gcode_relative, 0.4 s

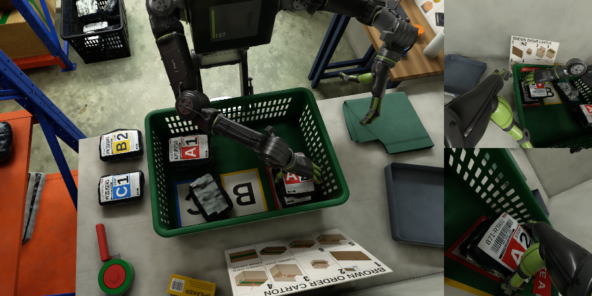R 576 129 138, 27 -4 -96, 0 100 -4, 96, tips 15 -19 119, 21 114 118, 4 112 121, -13 111 119, -27 106 101. L 413 300 326, -3 -72 -69, -98 -12 16, 96, tips 15 36 106, 22 -130 107, 4 -131 108, -12 -131 104, -31 -125 83. Base. Camera 835 -171 1087, -40 7 -91, 18 98 -1

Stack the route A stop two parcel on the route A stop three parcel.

T1 G91 G1 X8.7 Y3.1 Z-10.0 A-0.5 B0.2 C-0.2 S96.0
